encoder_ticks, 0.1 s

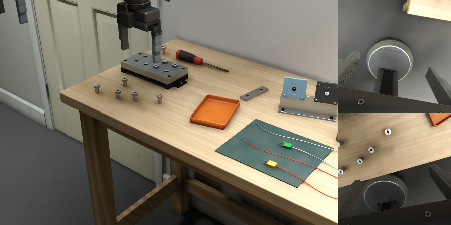R joints 112 19 -126 71 -69 29 140, 636 -260 186, 0 0 -100, 0 -100 0, 110. L joints 133 4 -120 109 -51 33 -165, 455 47 263, 0 0 -100, 0 -100 0, 110. Torso joints 711. Camera -102 -1106 669, 60 61 -51, 70 -71 -2
3327,2265,610,2855,1257,2376,3644,110,3560,2091,681,3283,1465,2420,165,110,711

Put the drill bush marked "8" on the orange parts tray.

3330,2265,610,2854,1255,2379,3643,110,3562,2092,683,3282,1463,2423,164,110,686
